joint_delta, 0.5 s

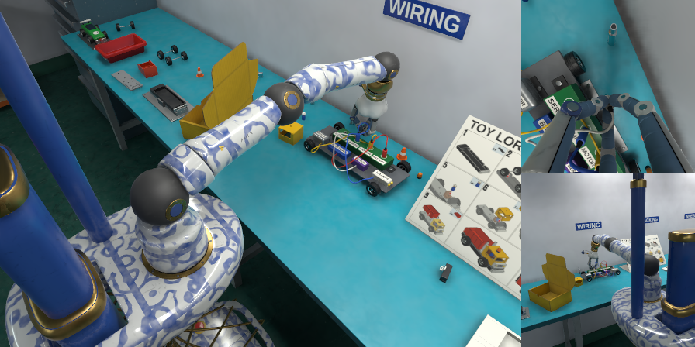R joints -8 77 -41 27 54 78 45, 748 52 61, 12 22 -97, 55 -82 -12, 5, tips 0 -8 146, 9 5 146, -12 7 147. Torso joints 506. Base. Camera -70 -530 790, 42 59 -69, 79 -61 -5

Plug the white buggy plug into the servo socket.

R346399417689415449507538t500532476i462478462m539477463 B500500500
